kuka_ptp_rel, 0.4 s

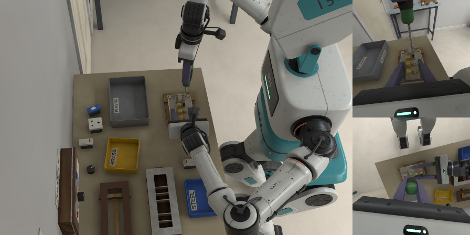R joints 116 25 -85 97 -64 102 -88, 395 -76 193, 0 0 -100, 27 96 0, 29. L joints 87 45 -104 118 -75 20 -28, 402 -49 29, 9 -85 -51, -99 -11 0, 50. Torso joints 205. Base. Camera 510 872 1243, -6 -59 -80, -100 2 5

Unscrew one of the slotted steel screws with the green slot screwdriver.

R: PTP_REL {A1 6.38, A2 -0.24, A3 -8.00, A4 -0.56, A5 4.73, A6 -4.97, A7 45.46}
R: GRIP(0.4)
